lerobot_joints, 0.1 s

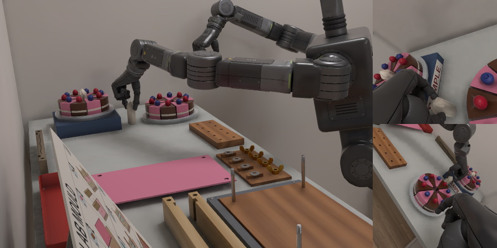R joints 101 58 -65 92 108 -82 -23, 518 -257 1013, 0 0 -100, 49 87 0, 51, tips 15 1 124, 15 91 125, 7 43 74, -10 40 66, -21 39 60. L joints 104 4 -87 43 78 -61 21, 725 5 925, 0 0 -100, -94 34 0, 13, tips 15 -26 124, 16 -65 125, 6 -44 68, -10 -40 61, -21 -40 55. Torso joints 188. Base. Camera -24 1548 1337, 32 -90 -28, -95 -32 -7
{"right_j1.pos": 101.1, "right_j2.pos": 58.1, "right_j3.pos": -65.3, "right_j4.pos": 92.0, "right_j5.pos": 107.6, "right_j6.pos": -82.4, "right_j7.pos": -23.2, "right_grip.pos": 53, "right_thumb_x.pos": 15.4, "right_thumb_y.pos": 1.5, "right_thumb_z.pos": 124.2, "right_index_x.pos": 15.0, "right_index_y.pos": 91.5, "right_index_z.pos": 125.0, "right_middle_x.pos": 6.6, "right_middle_y.pos": 43.4, "right_middle_z.pos": 74.3, "right_ring_x.pos": -9.7, "right_ring_y.pos": 40.0, "right_ring_z.pos": 65.9, "right_little_x.pos": -21.0, "right_little_y.pos": 39.5, "right_little_z.pos": 59.5, "left_j1.pos": 104.0, "left_j2.pos": 4.4, "left_j3.pos": -86.8, "left_j4.pos": 42.8, "left_j5.pos": 77.9, "left_j6.pos": -61.0, "left_j7.pos": 21.5, "left_grip.pos": 13, "left_thumb_x.pos": 15.1, "left_thumb_y.pos": -26.2, "left_thumb_z.pos": 124.4, "left_index_x.pos": 15.6, "left_index_y.pos": -64.6, "left_index_z.pos": 125.4, "left_middle_x.pos": 6.3, "left_middle_y.pos": -43.8, "left_middle_z.pos": 68.0, "left_ring_x.pos": -9.6, "left_ring_y.pos": -40.2, "left_ring_z.pos": 60.7, "left_little_x.pos": -20.6, "left_little_y.pos": -39.7, "left_little_z.pos": 54.5, "t1.pos": 187.6, "forward.pos": 0.0, "left.pos": 0.0, "turn_left.pos": 0.0}

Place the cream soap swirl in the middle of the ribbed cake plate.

{"right_j1.pos": 101.1, "right_j2.pos": 58.1, "right_j3.pos": -65.3, "right_j4.pos": 92.0, "right_j5.pos": 107.6, "right_j6.pos": -82.4, "right_j7.pos": -23.2, "right_grip.pos": 53, "right_thumb_x.pos": 15.3, "right_thumb_y.pos": 1.6, "right_thumb_z.pos": 124.2, "right_index_x.pos": 15.0, "right_index_y.pos": 91.7, "right_index_z.pos": 125.0, "right_middle_x.pos": 6.6, "right_middle_y.pos": 43.4, "right_middle_z.pos": 74.4, "right_ring_x.pos": -9.7, "right_ring_y.pos": 40.2, "right_ring_z.pos": 65.3, "right_little_x.pos": -21.6, "right_little_y.pos": 39.6, "right_little_z.pos": 58.9, "left_j1.pos": 104.3, "left_j2.pos": 4.1, "left_j3.pos": -86.6, "left_j4.pos": 42.2, "left_j5.pos": 78.1, "left_j6.pos": -61.3, "left_j7.pos": 21.1, "left_grip.pos": 0, "left_thumb_x.pos": 16.1, "left_thumb_y.pos": -38.8, "left_thumb_z.pos": 121.5, "left_index_x.pos": 17.1, "left_index_y.pos": -53.3, "left_index_z.pos": 122.2, "left_middle_x.pos": 6.3, "left_middle_y.pos": -43.8, "left_middle_z.pos": 65.0, "left_ring_x.pos": -9.6, "left_ring_y.pos": -40.2, "left_ring_z.pos": 57.7, "left_little_x.pos": -20.6, "left_little_y.pos": -39.7, "left_little_z.pos": 52.5, "t1.pos": 187.6, "forward.pos": -0.1, "left.pos": 0.0, "turn_left.pos": 0.0}
